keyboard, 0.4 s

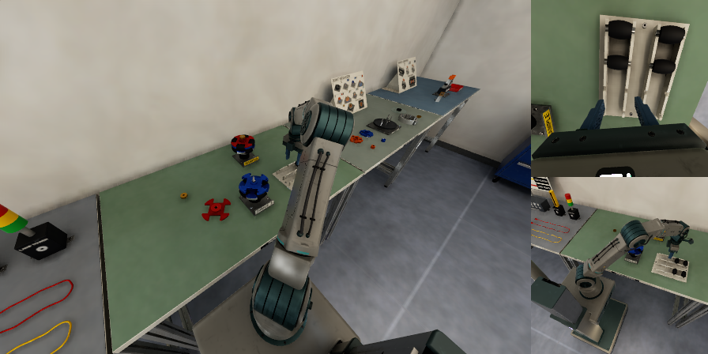R 136 540 701, 0 100 0, 73 0 -68, 54. Base. Camera 633, 0 69 73, 100 0 0

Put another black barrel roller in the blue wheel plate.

> d42 f26 w40 e9
